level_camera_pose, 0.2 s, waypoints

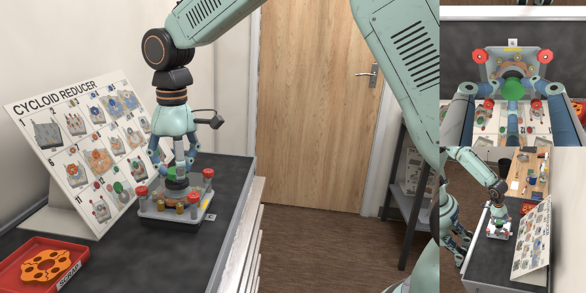R -91 314 641, 1 100 0, -69 1 -73, 32, tips 0 -23 145, 20 12 145, -22 13 145. Base. Camera 1380, 0 37 93, 100 0 0
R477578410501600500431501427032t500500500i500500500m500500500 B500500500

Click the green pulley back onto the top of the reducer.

R477580410501600500431501427017t500523488i469484480m530482481
